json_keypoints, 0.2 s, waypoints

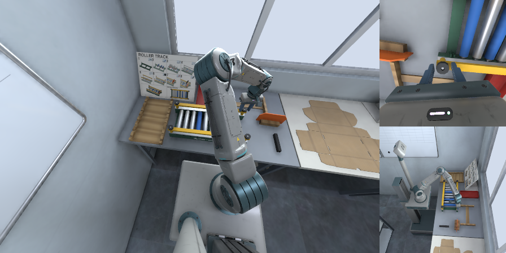R 546 -113 108, 0 0 -100, -20 98 0, 43. Base. Camera -9 160 731, 52 7 -85, 14 -99 0
{"arm": {"points": [545.9, -112.8, 228.1, 552.3, -143.5, 108.1, 539.9, -82.1, 108.1]}, "base": [0.0, 0.0, 0.000]}

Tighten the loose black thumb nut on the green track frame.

{"arm": {"points": [546.0, -112.8, 228.0, 558.4, -141.5, 108.0, 534.0, -83.8, 108.0]}}
